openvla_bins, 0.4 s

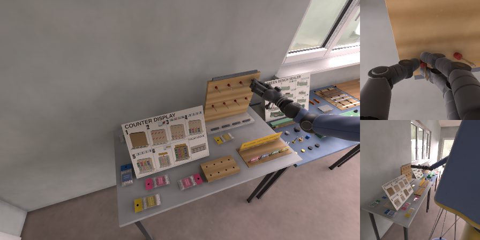R 447 -218 950, -37 -66 66, -92 13 -38, 0, tips 0 -11 176, 15 10 178, -15 10 178. Base. Camera 1595, -1 -71 -70

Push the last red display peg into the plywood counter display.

125 122 135 128 128 128 0 128 128 128 128 128 128 128 128 128 128 128 128
